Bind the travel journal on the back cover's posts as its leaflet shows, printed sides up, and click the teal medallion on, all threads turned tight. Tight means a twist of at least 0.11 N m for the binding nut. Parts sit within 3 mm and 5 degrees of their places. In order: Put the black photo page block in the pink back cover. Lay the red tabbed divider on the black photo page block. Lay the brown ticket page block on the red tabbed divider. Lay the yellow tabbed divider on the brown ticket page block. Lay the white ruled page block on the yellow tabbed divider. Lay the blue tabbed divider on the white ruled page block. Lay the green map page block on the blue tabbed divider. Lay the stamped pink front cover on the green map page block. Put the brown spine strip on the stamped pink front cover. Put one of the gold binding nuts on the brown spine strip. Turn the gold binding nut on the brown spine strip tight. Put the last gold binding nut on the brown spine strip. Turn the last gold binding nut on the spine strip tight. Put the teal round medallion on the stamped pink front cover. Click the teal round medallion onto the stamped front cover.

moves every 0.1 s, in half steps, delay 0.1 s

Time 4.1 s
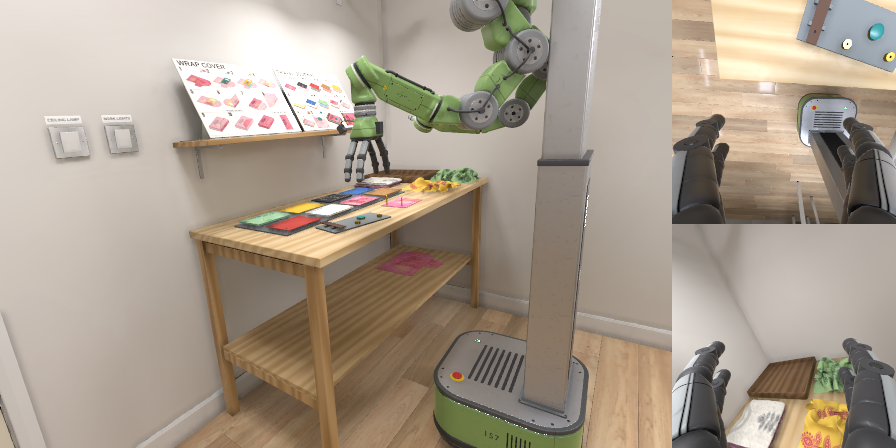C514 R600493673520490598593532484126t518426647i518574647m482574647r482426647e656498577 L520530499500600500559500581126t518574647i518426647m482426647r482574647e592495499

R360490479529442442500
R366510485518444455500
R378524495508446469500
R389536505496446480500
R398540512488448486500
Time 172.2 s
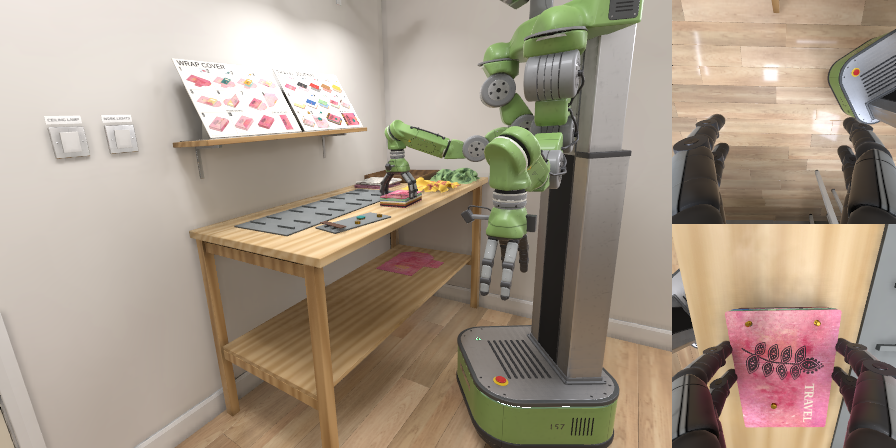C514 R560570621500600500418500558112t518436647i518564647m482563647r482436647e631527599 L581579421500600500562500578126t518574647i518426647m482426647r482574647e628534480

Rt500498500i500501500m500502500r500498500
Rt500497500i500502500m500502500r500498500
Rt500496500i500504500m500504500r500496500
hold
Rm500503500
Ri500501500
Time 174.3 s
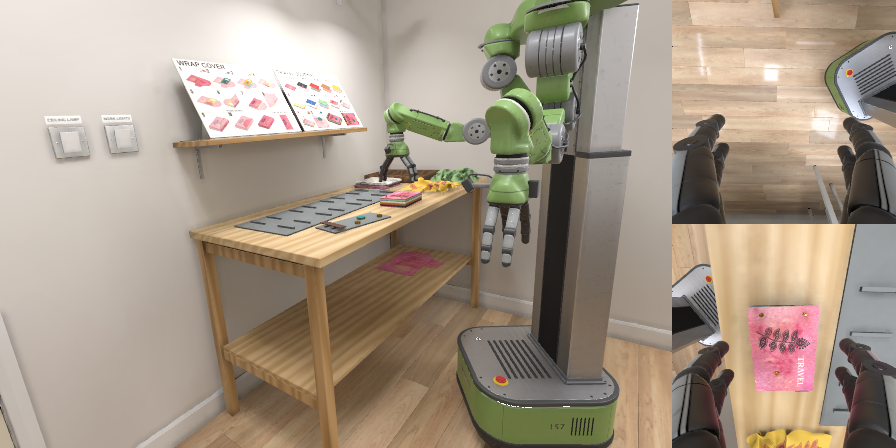C514 R560552621500600500418500558124t518430647i518570647m482570647r482430647e631511599 L581561421500600500562500578126t518574647i518426647m482426647r482574647e628518480

R502452501e500456500 L502454501e500454500
R502454501e500456500 L502454501e500456500
R502458501e500456500 L502456501e500458500
R502458501e500458500 L502456501e500458500
R502458501e500458500 L502458501e500458500
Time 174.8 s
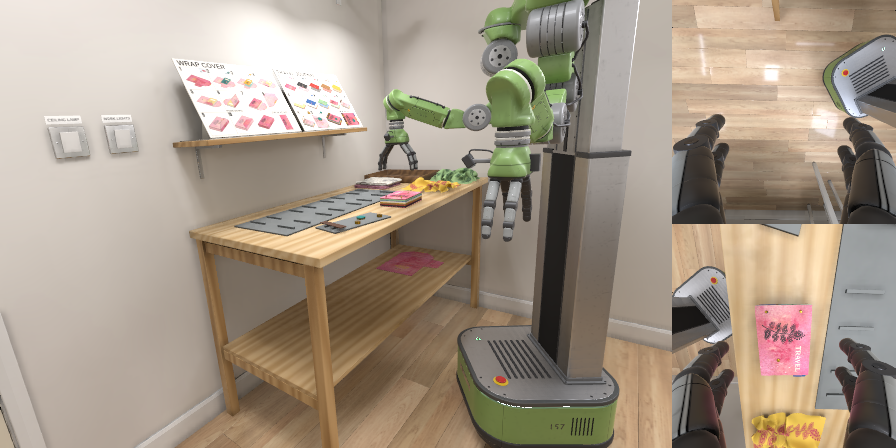C514 R560540621500600500418500558124t518430647i518570647m482570647r482430647e631499599 L581549421500600500562500578126t518574647i518426647m482426647r482574647e628506480

R502456501e500458500 L502458501e500458500
R502456501e500458500 L502456501e500458500
R502456501e500458500 L502456501e500458500
R502458501e500458500 L502456501e500458500
R502460501e500460500 L502460501e500458500
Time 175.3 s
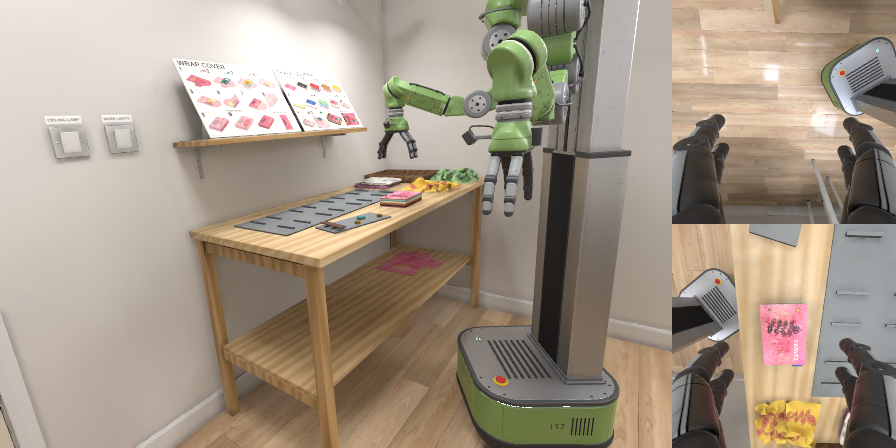C514 R560528621500600500418500558124t518430647i518570647m482570647r482430647e631487599 L581538421500600500562500578126t518574647i518426647m482426647r482574647e628495480

R502468501e500464500 L502466501e500464500
R501478503e502474501 L502478501e501474503
R504490501e500488500 L502490501e501486503
Le500494500
R502498501
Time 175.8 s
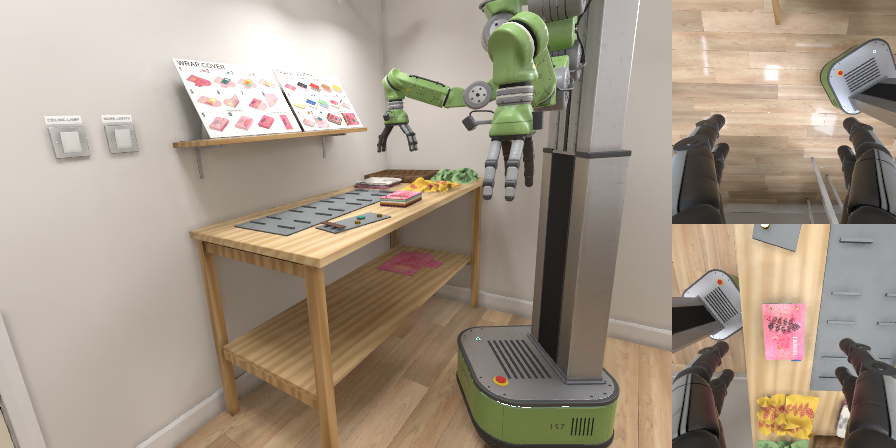C514 R560523621500600500418500558124t518430647i518570647m482570647r482430647e631480599 L581532421500600500562500578126t518574647i518426647m482426647r482574647e628486480

hold
hold
hold
Rt500499500m500501500r500499500
Rt500498500i500502500m500502500r500498500
Rt500497500i500503500m500503500r500497500
Rt500497500i500503500m500503500r500497500
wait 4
R508510509495486496500t500502500i500498500m500498500r500502500
R512522516488470492500t500508500i500492500m500492500r500508500
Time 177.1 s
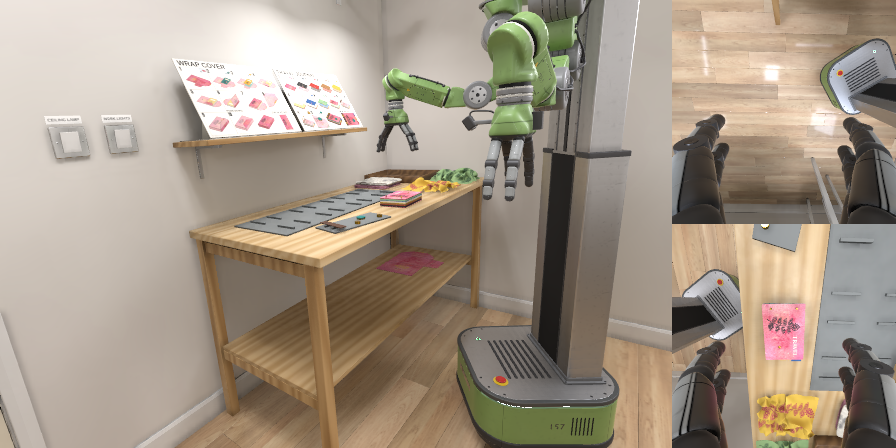C514 R560522621500600500418500558126t518426647i518574647m482574647r482426647e631480599 L581532421500600500562500578126t518574647i518426647m482426647r482574647e628486480

R515534526483456488500t500511500i500489500m500489500r500512500e475510519 Le500498500
R520540531480446485500t500510499i500489499m500489499r500511499e467508525
R522548536474436483500t500508499i500489499m500490499r500511499e463498530
R523552541467430483500t500506500i500489500m500489500r500511500e457488537
R525556541464430487500t500505500i500488500m500488500r500513500e453482542 Le500506500
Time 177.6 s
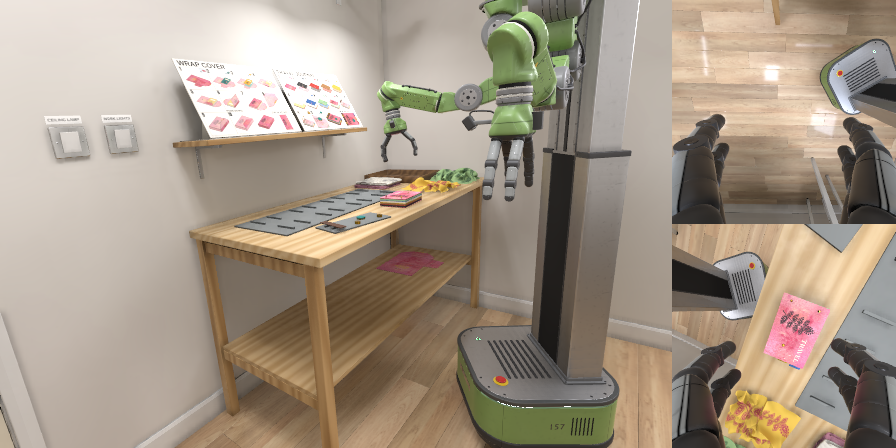C514 R565532627516598486403518517104t518440647i518559647m482560647r482441646e625480604 L581532421500600500562500578126t518574647i518426647m482426647r482574647e628486480

R527556540459430489500t500506500i500487499m500488500r500513499e450484545
R528556538456432493500t500507500i500488496m500488496r500512495e446490550 L502498501
R525554539455436496500t500508499i500488489m500488490r500513488e446502552 Le500498500
R524552537454442498500t500509500i500487485m500487485r500513486
R521546532458448501500t500509496i500489488m500489488r500511489
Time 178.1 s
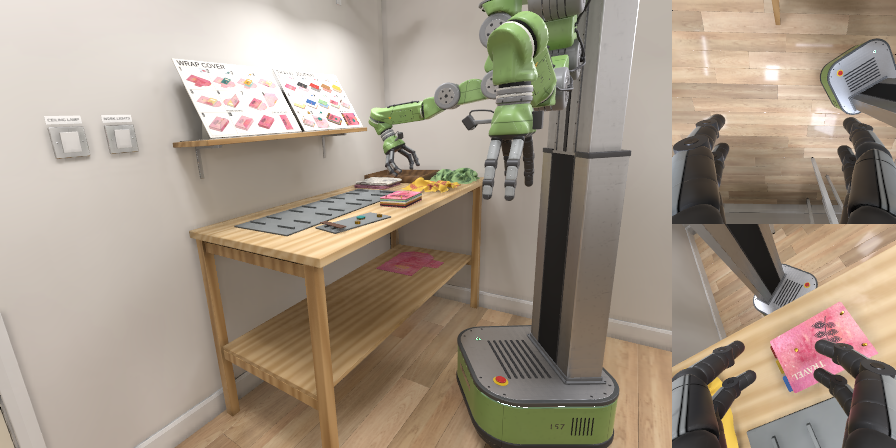C514 R572547637540585467417519448074t518450647i518540642m482540643r482461641e610477618 L581532421500600500563500578126t518574647i518426647m482426647r482574647e628486480

R517538526466458502500t500509492i500491494m500490493r500505495
R513528519475470500500t500509489i500497499m500497498r500502499
R508514509487484502500t500512488i500497500m500496500r500503500
Rt500511492m500498500
Rt500506497r500502499
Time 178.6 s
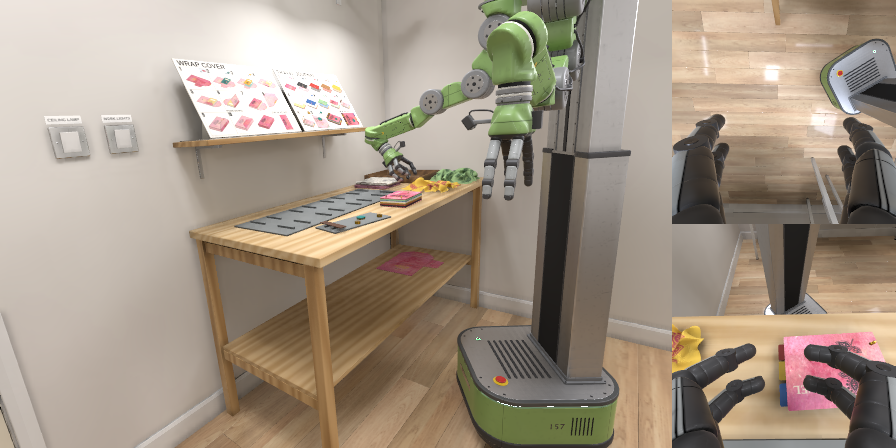C514 R576556643553574458439499421046t518466635i518528631m482528631r482472631e601481628 L581532422500600500562500578126t518574647i518426647m482426647r482574647e628486480

Rt500501501i500490496m500491496r500510496
Rt500502499i500499500m500499500r500501500
B502503499
Rm500504502 B505508498
L501500498 B510514496
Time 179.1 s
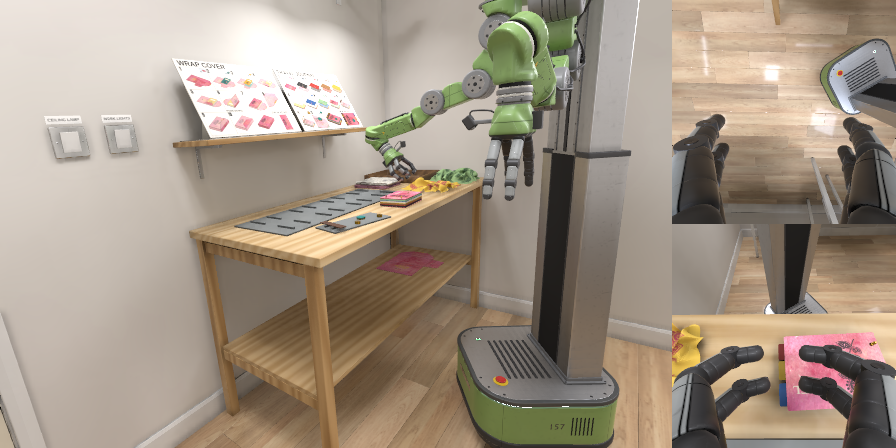C514 R576556643553574459439499421034t518473631i518524630m482524630r482476630e601481627 L581531421500600500563500578126t518574647i518426647m482426647r482574647e628486480

Ri500501500r500499500 B514520495
B517526494
B520531492
B524535491
B528540489
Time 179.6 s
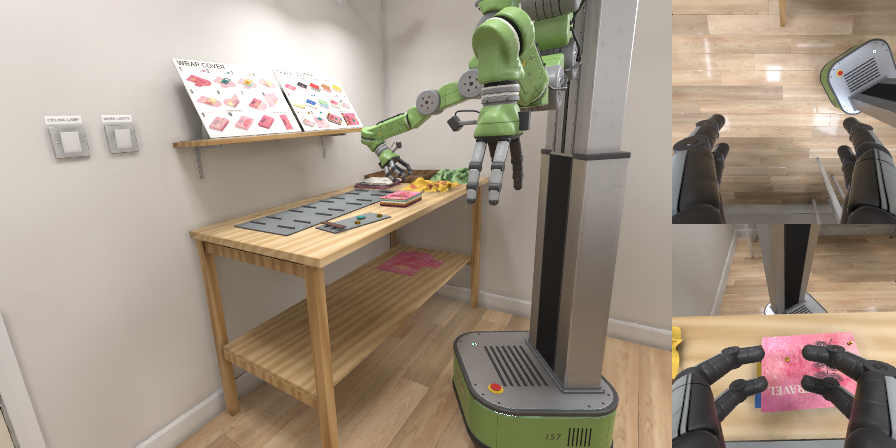C514 R569556634552574458437499422036t518474631i518526631m482526631r482474631e594481617 L570532412500600500564500577126t518574647i518426647m482426647r482574647e618486470

B531544488
B533548487
B535552487
B537555486
B539557485
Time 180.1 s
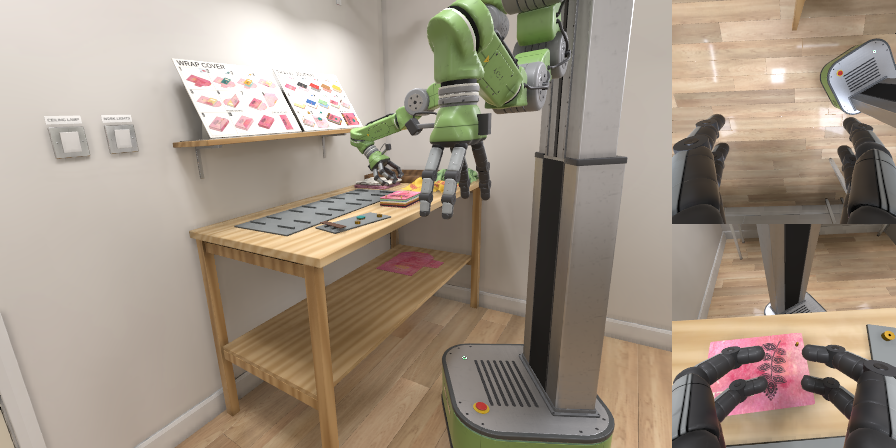C514 R555556616550574455434499425036t518474631i518526631m482526631r482474631e579481598 L545531394500600500568500574126t518574647i518426647m482426647r482574647e596486449

B540558485
B541560485
B542560484
B542560484
B542560484
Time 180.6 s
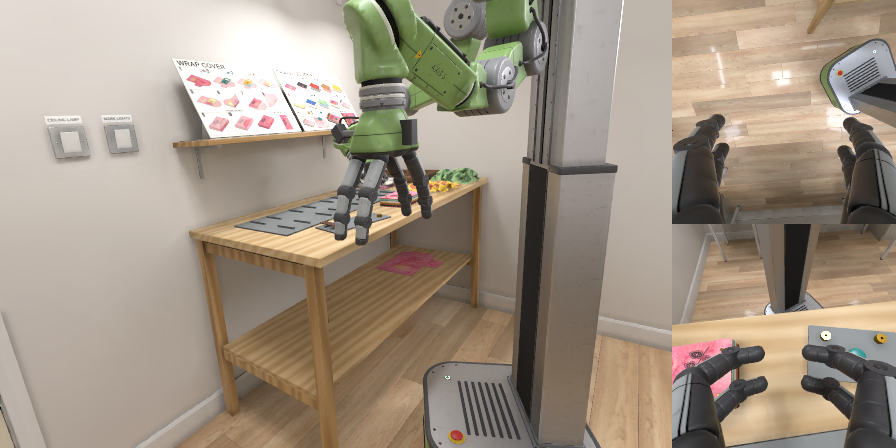C514 R534556592547574453430499429036t518474631i518526631m482526631r482474631e557481573 L512532371500600500572500570126t518574647i518426647m482426647r482574647e566486424

B541560484
B539557485
B538555486
B536552487
B534550487
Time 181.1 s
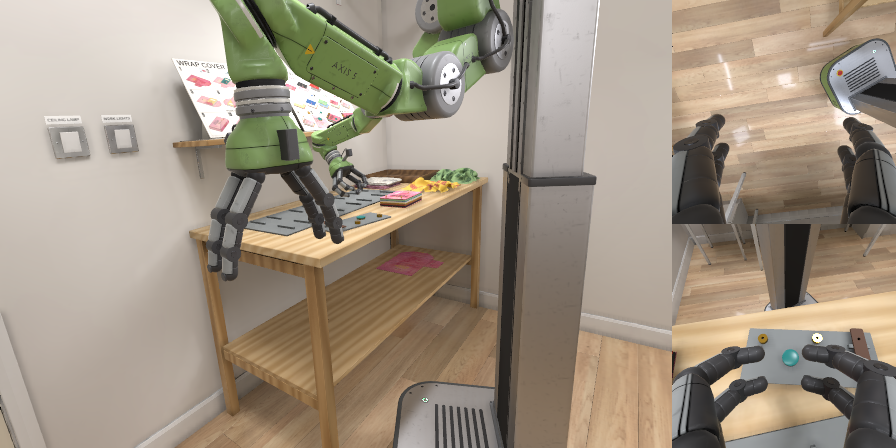C514 R513556570545574450426500433036t518474631i518526631m482526631r482474631e535481550 L478532350500600500576500566126t518574647i518426647m482426647r482574647e535486400

B531546488
B528541489
B525537490
B522532491
B519527493
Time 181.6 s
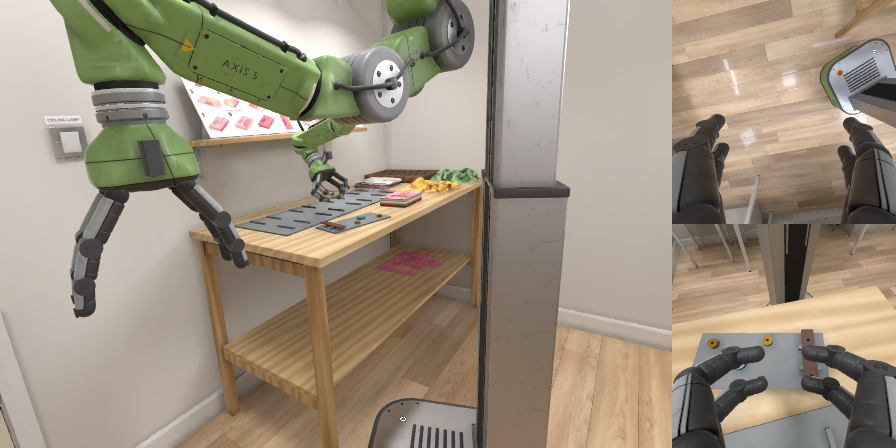C514 R496556554543574448423500436036t518474631i518526631m482526631r482474631e517481533 L451532336500600500578500562126t518574647i518426647m482426647r482574647e511486384

B515522495
B511516496
B507510497
hold
hold
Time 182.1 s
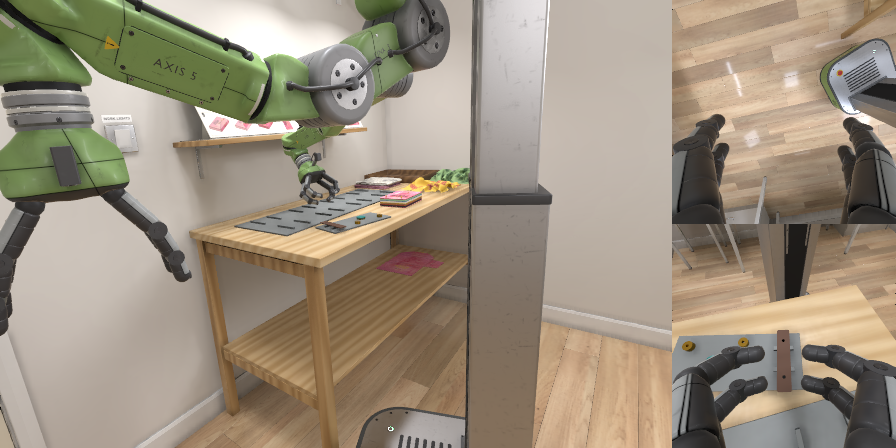C514 R488556547542574448422500438036t518474631i518526631m482526631r482474631e509481525 L439532330500600500580500561126t518574647i518426647m482426647r482574647e499486377

R506498502500500500500
hold
hold
hold
hold
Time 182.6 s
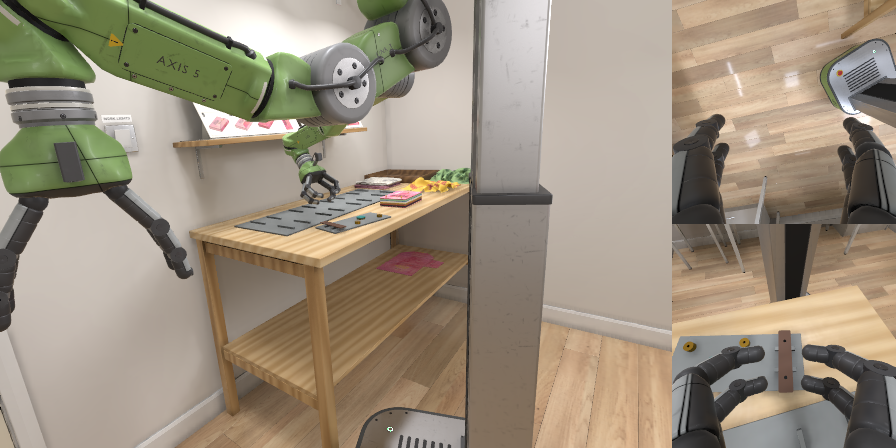C514 R488556548541574447422500438036t518474631i518526631m482526631r482474631e509481525 L440531331500600500580500561126t518574647i518426647m482426647r482574647e499486377

hold
hold
hold
R503502499
R503508499
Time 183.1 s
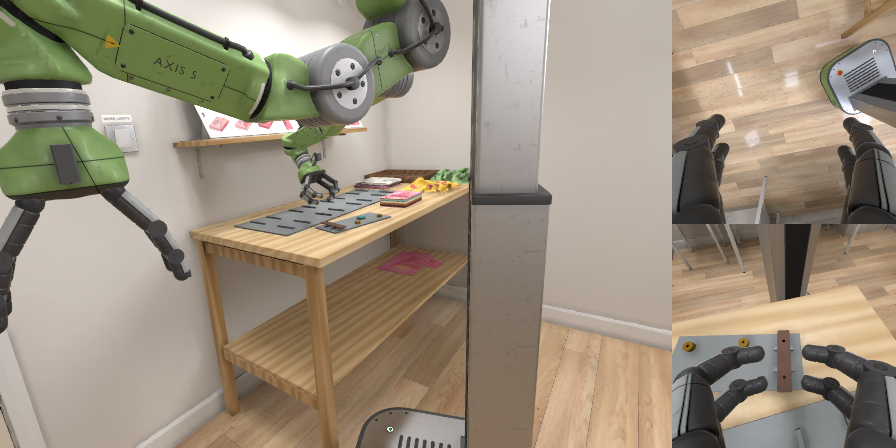C514 R488556547542574447422500438036t518474631i518526631m482526631r482474631e509481525 L440532331500600500580500561126t518574647i518426647m482426647r482574647e499486377

R505518497
R510528495
R516538488e509524492
R521544481e512522487
R521540479e513518485
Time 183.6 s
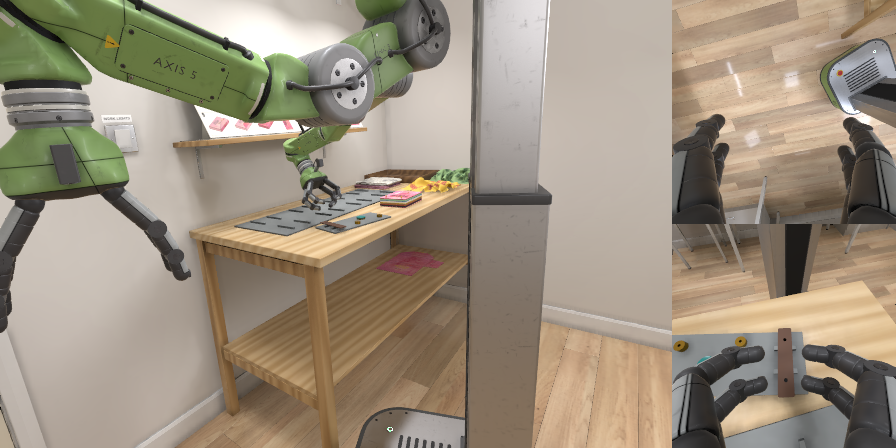C514 R490562546542574447422500438036t518474631i518526631m482526631r482474631e509485525 L439532331500600500580500561126t518574647i518426647m482426647r482574647e499486377

R516528482
R511516487
R507508490
R503502497
hold
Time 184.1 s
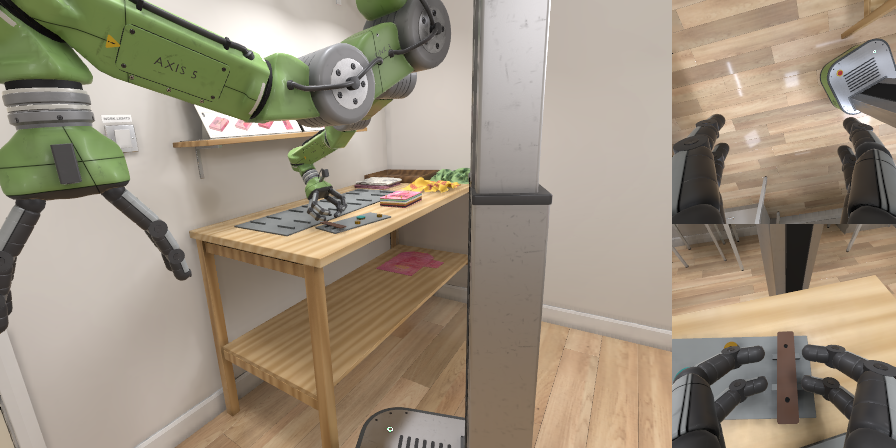C514 R493569542542574447422500438036t518474631i518526631m482526631r482474631e512489522 L439532331500600500580500561126t518574647i518426647m482426647r482574647e499486377

hold
hold
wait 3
R506502495
R507506492
R508508488
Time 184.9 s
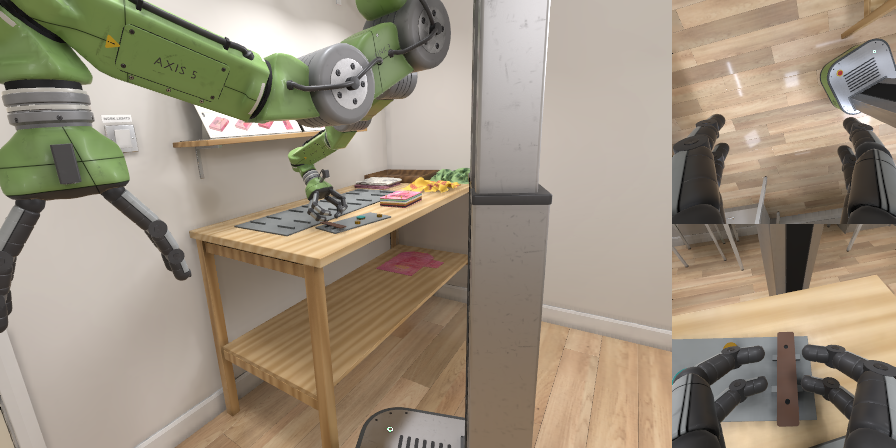C514 R494570541542574447422500438036t518474631i518526631m482526631r482474631e512490521 L439532331500600500580500561126t518574647i518426647m482426647r482574647e499486377

R508510488
R509512486
R507514490
R504514493
R503512497
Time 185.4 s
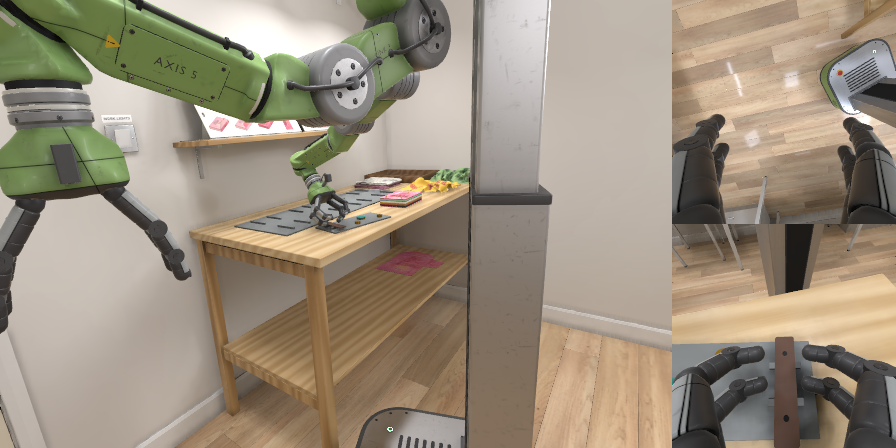C514 R495573539542574447422500438036t518474631i518526631m482526631r482474631e514492519 L439532331500600500580500561126t518574647i518426647m482426647r482574647e499486377

R503510499
R502506501
hold
hold
Rt500504500i500497500m500497500r500503500
Rt500506500i500492500m500491500r500508500
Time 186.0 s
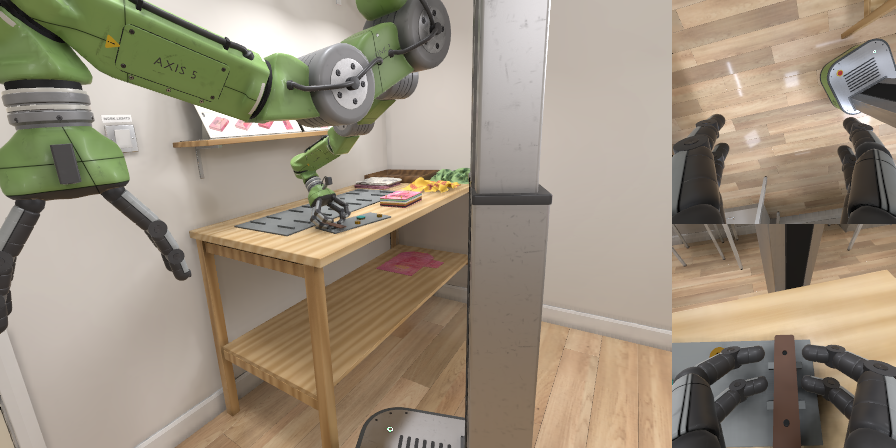C514 R496575539542574447422500438036t518474631i518526631m482526631r482474631e514493519 L439532331500600500580500561126t518574647i518426647m482426647r482574647e499486377

Ri500495500m500495500r500507500
Ri500495500m500495500
Rt500502500i500495500m500495500r500505500
Rt500502500m500499500r500501500
Rt500503500r500499500
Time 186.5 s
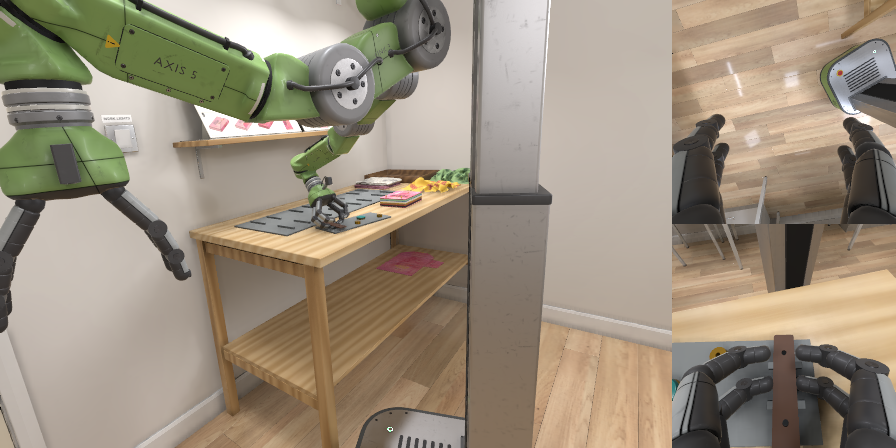C514 R495575539542574447422500438022t518480631i518518631m482519631r482481631e514493519 L439532331500600500580500561126t518574647i518426647m482426647r482574647e499486377

Rt500501500i500499500m500499499r500501499
Rt500500499i500497498m500495498r500505498
Rt500502498i500494497m500492497r500508497
Rt500503498i500493496m500490496r500510496
hold
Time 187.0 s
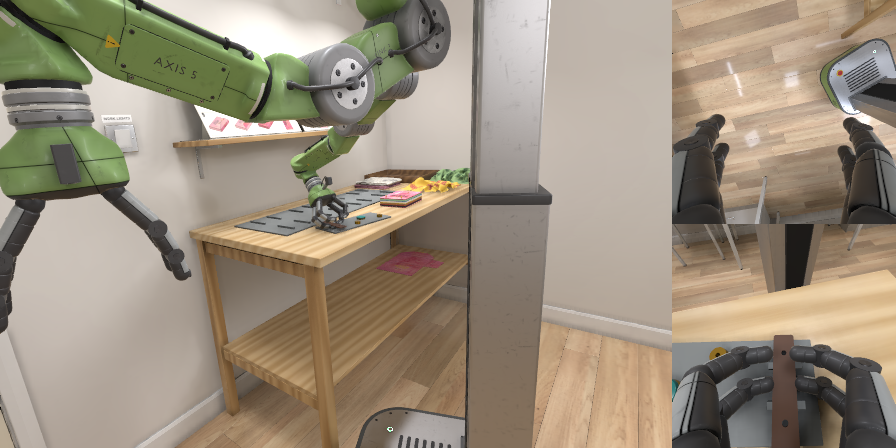C514 R496575539542574447422500438013t518483629i518512629m482518631r482482630e514493519 L439532331500600500580500561126t518574647i518426647m482426647r482574647e499486377

Ri500497499
Ri500499500
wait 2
Rt500499502i500507504m500497500r500503500
R500496500
R500490500m500496500r500504500
R500484500t500500501m500495499r500505499
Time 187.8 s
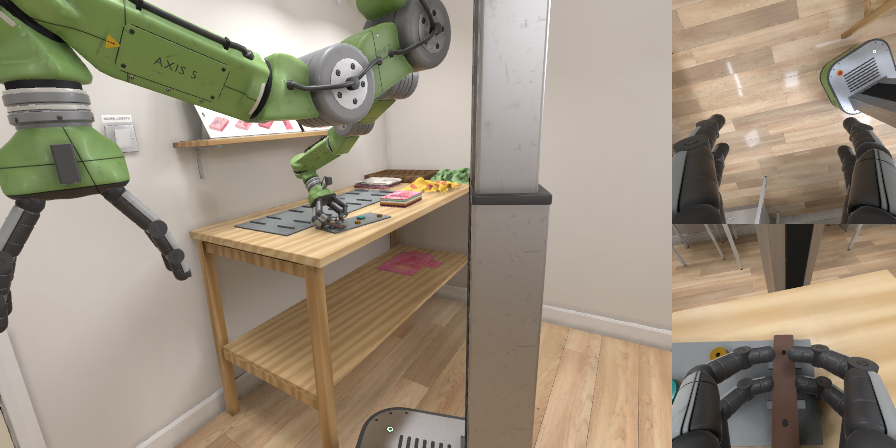C514 R495575539542574447422500438013t518484630i518513630m482519631r482481631e514493519 L439532331500600500580500561126t518574647i518426647m482426647r482574647e499486377

R502478501
R501470504m500494498r500506498
R502454515503504499500
R506440529509512499500m500493497r500507497
R526456538524532497500m500492497
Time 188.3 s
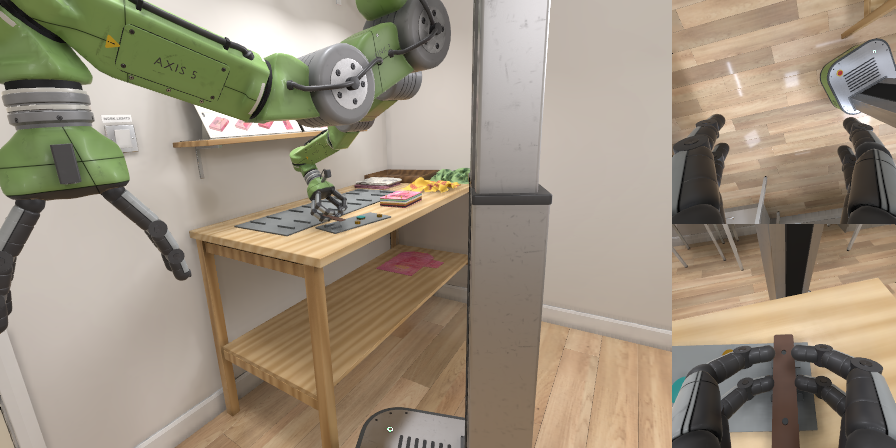C514 R495568540541575448421501439015t518484631i518515631m482518632r482482632e514489519 L439532331500600500580500561126t518574647i518426647m482426647r482574647e499486377

R549480543540550494500r500508497
R563494547547560492500m500492496
R566496550546562494500m500491496r500509496
R565496552540564498500
R563498551537568503500m500491496r500510496
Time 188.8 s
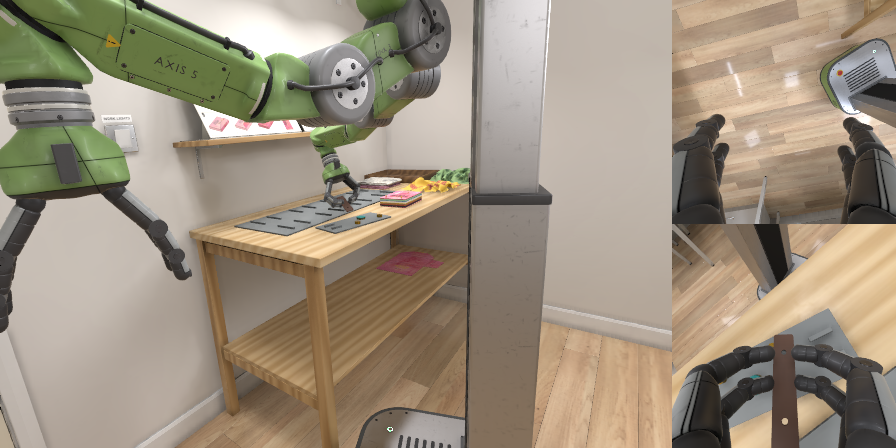C514 R506562553524589462403518482015t518484631i518515631m482518632r482482632e529489511 L440531331500600500580500561126t518574647i518426647m482426647r482574647e499486377

R563498551534568504500m500490495r500510495
R566498550534568504500
R566498550529570509500r500511495
R566498550525572514500m500489495r500511495
R565498552522572517500m500489494r500511494
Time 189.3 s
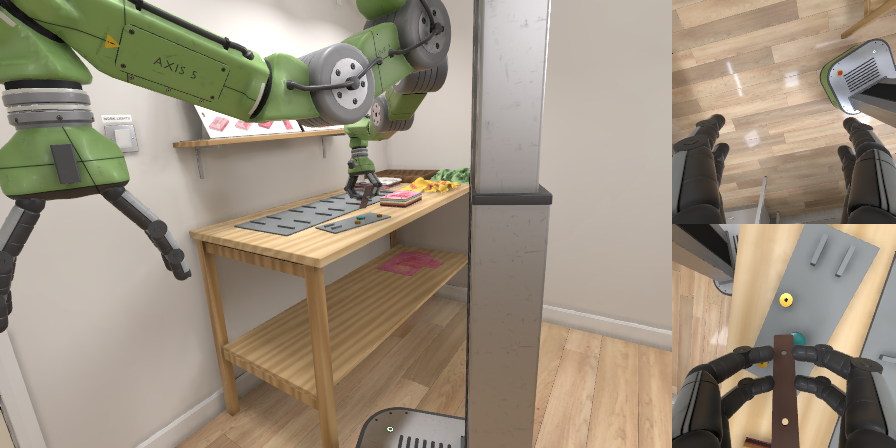C514 R523562567501599483413509549015t518484631i518515631m482518632r482482632e540492504 L439532331500600500580500561126t518574647i518426647m482426647r482574647e499486377

R566500550519572519500m500488494r500512494
R564500550516572524500
R563500551512570527500m500488494
R563500551507570532500r500513494
R565500552506570533500m500487494
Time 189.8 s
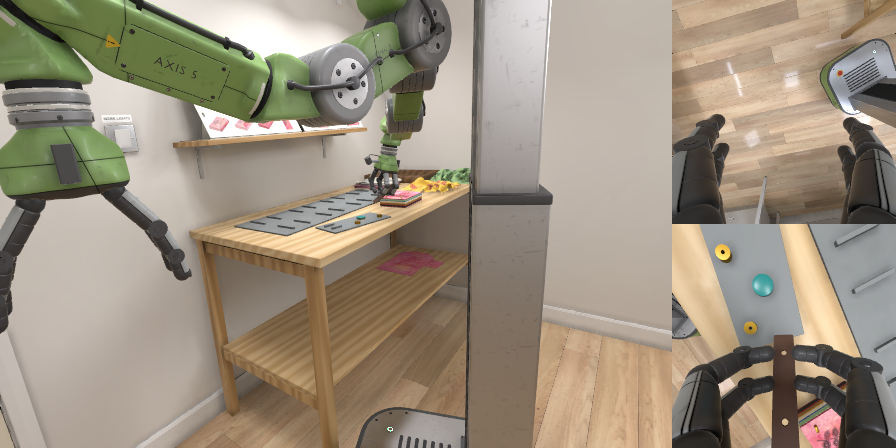C514 R539562582477597506464486592015t518484631i518515631m482518631r482482631e547493502 L440532331500600500580500561126t518574647i518426647m482426647r482574647e499486377

R563502551503568537500m500487493r500513493
R564500550498566539500r500514493
R562500549494564544500m500486493
R556502549494560544500m500486493r500514493
R540506546494552540500
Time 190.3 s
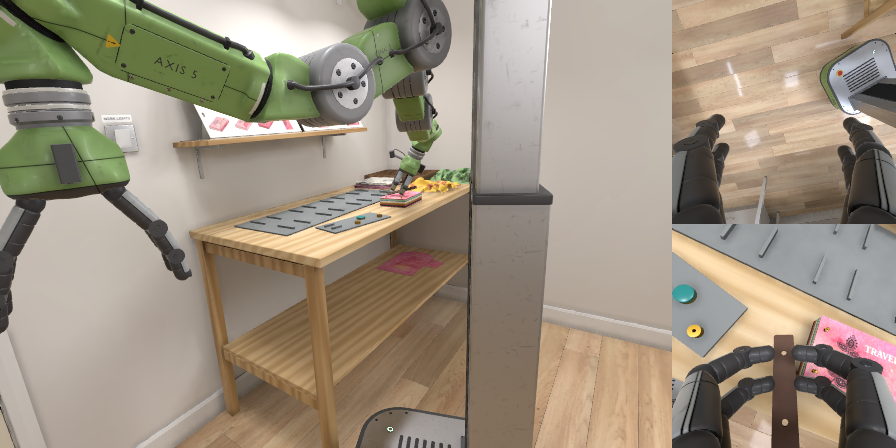C514 R556561596455585527530486594015t518484631i518515631m482518631r482482631e556493510 L440532331500600500580500561126t518574647i518426647m482426647r482574647e499486376

R518510541494540532500r500515493
R497514537499522516500m500485492r500515492
R482516532501508504500
R479512521r500516492
R484508510m500484492
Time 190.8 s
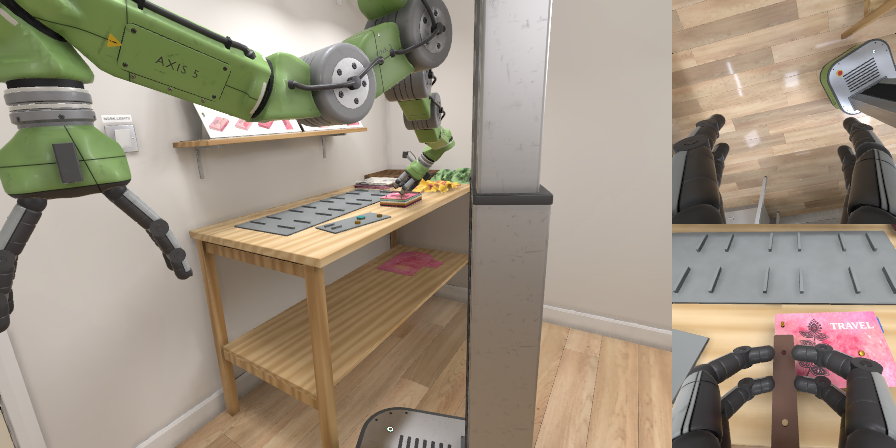C514 R560564608446574539559500581015t518484631i518515631m482518631r482482631e562492518 L440531331500600500580500561126t518574647i518426647m482426647r482574647e499486376

hold
hold
R500498500m500483491r500517491
hold
hold
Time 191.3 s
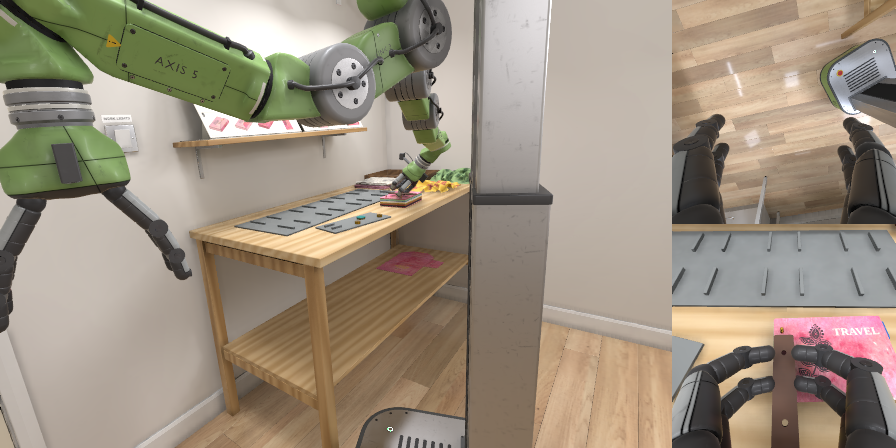C514 R558565609446575539559500581015t518484631i518515631m482518631r482482631e562492519 L440531331500600500580500561126t518574647i518426647m482426647r482574647e499486377

Rr500518491
hold
Rm500482491
hold
Rm500482490r500518490
Rm500481490r500519490
hold
R499498497
hold
Rm500480490
hold
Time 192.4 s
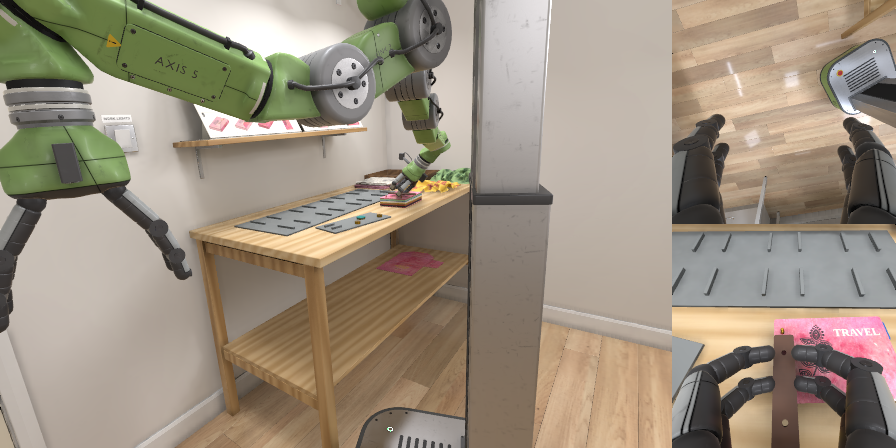C514 R557565609446575539559500581015t518484631i518515631m482517631r482483631e562492519 L440531331500600500580500561126t518574647i518426647m482426647r482574647e499486377

Rm500480489r500520489
hold
R498500499
R493500502
R487500507m500479489r500521489
R484500512
R481500513m500479488r500521488
R479502512
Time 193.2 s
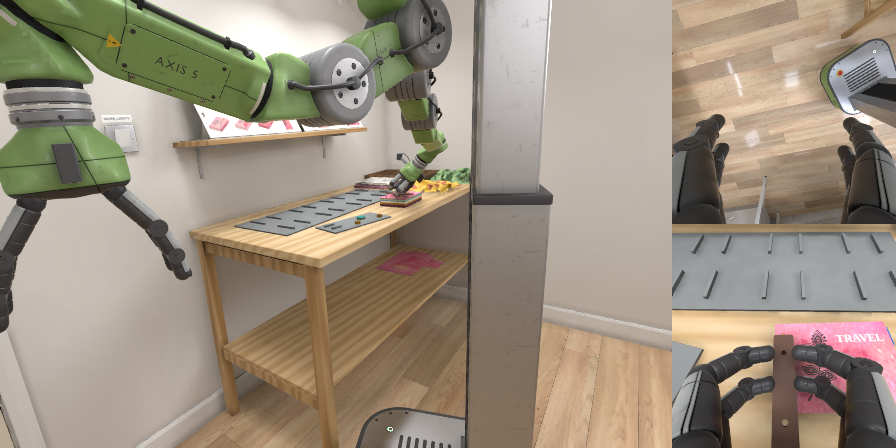C514 R555566611446575539559500581015t518484631i518515631m482517631r482483631e561492520 L440531331500600500580500561126t518574647i518426647m482426647r482574647e499486377

R480502510
R484500510m500478488r500522488
R490500505
R495500503
R497502501m500478487r500522487
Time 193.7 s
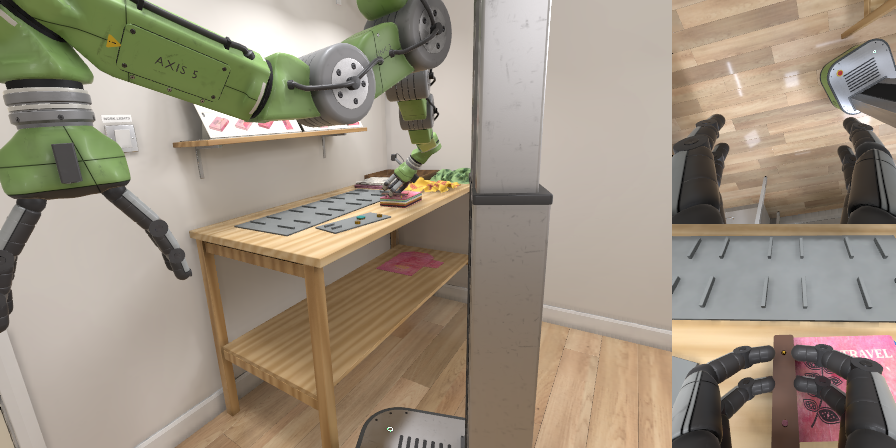C514 R550566614446575539559500581015t518484631i518515631m482517631r482483631e560492522 L440531331500600500580500561126t518574647i518426647m482426647r482574647e499486377

hold
R498502499
R500504500r500523487
R501506498m500477487
R503506499
